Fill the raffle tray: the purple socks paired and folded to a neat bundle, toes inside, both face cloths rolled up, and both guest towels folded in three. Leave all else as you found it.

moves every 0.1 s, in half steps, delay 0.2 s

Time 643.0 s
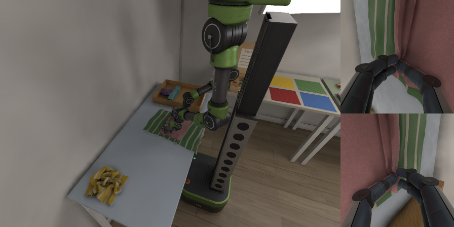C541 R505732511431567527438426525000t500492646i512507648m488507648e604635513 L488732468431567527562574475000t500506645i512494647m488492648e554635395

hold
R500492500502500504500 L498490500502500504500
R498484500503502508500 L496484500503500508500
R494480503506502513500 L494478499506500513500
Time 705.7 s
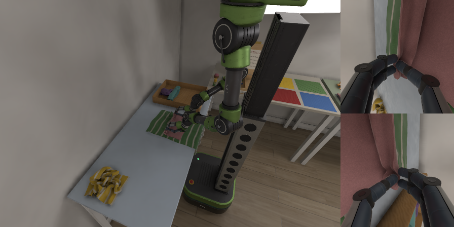C541 R512725509419550532453413519000t500492645i512510648m488507648e618634514 L494725465420550532547586481000t500506646i512492648m488492648e566634388

R504512498 L506514497
R515510494 L513510494
R521504492500500498500 L519504492500500498500
R525502491500500496500 L523500491500500496500
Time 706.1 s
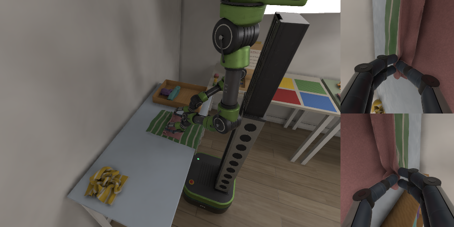C541 R512728509419550532454413519000t500492645i512510648m488507648e616634513 L493728465419550531547586481000t500506646i512492648m488492648e565635389

R525500491500500496500 L525500491500500496500
R523500491497500494500 L523500491498500496500
R515500494 L517502492498500496500
hold
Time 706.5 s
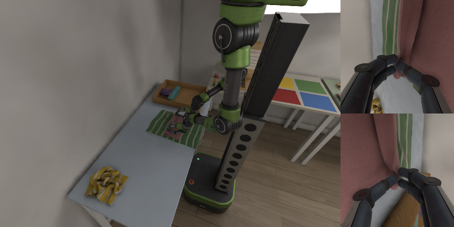C541 R516728508421552532451415519000t500492645i512510648m488507648e618634515 L497728463421552531548585481000t500506646i512492648m488492648e566634387

R504500500
R502500500
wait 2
R507500495 L508498497500500498500
R515500492500500498500 L515498494
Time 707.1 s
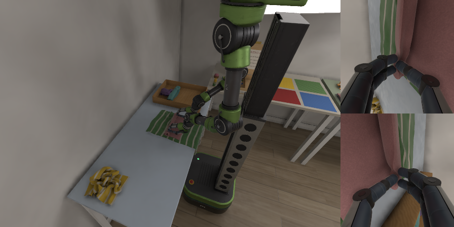C541 R517728507421553531450415520000t500492645i512510648m488507648e619633515 L498728463421553531549585480000t500506646i512492648m488492648e566634386

R521502492500500496500 L519500492500500496500
R523504491499500494500 L521504492500500496500
R521506492497500494500 L521506492499500494500
R519506492497500494500 L521506492497500494500
